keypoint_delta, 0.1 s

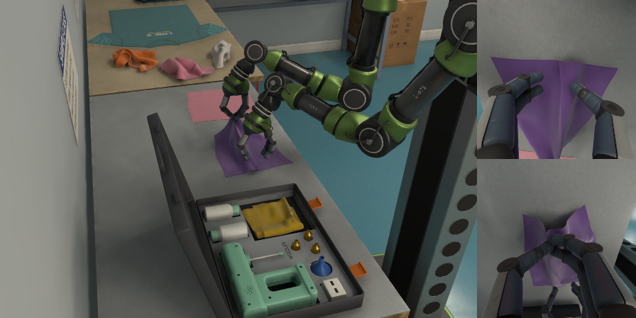R -7 795 1450, 2 100 1, 95 -2 30, 0, tips 0 -13 142, 12 -1 142, -12 -4 144. L 57 838 1276, 0 100 0, -94 0 -35, 40, tips 0 29 145, 12 -28 147, -12 -28 147. Base. Camera 884, 0 56 83, 100 0 0

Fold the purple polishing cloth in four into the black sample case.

R500500500t500516493i500492496m500485492 L500515501496500498504500501t500500499i500500500m500500500 B500500500
